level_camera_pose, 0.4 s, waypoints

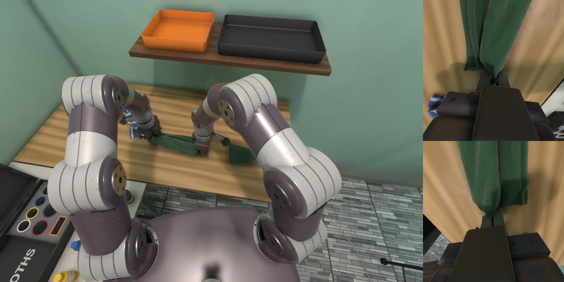R -28 680 401, -1 100 1, 24 -1 97, 7. L -252 680 456, 0 100 -1, -23 -1 -97, 18. Base. Head -6 56. Camera 1460, 0 83 56, 100 0 0
R493670350499600501524499597007 L437670364500600499477499403018 B500500500 E500500

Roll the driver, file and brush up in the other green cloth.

R493667350499600501524499597005 L437666364500600499477499403005 E501500
